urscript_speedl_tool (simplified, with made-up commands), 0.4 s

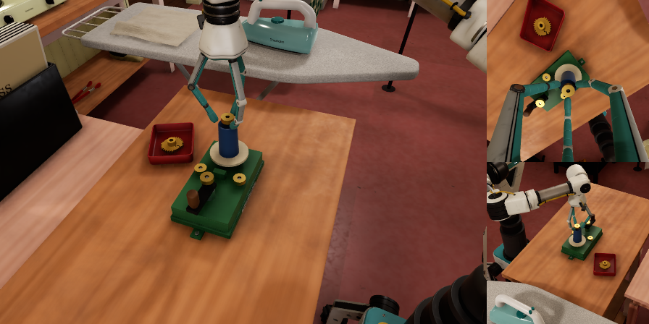R -37 428 566, 0 100 -1, 100 0 -1, 37, tips 0 -25 199, 21 12 199, -22 12 199. Camera 598, -1 70 71, 100 1 0

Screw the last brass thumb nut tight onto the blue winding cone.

speedl(in_tool([0.000, 0.000, 0.001, -0.01, 0.00, -1.98]), a=5)
rq_move(202)
set_thumb([0.000, 0.000, 0.000])
set_index([0.000, 0.000, 0.000])
set_middle([0.000, 0.000, 0.000])
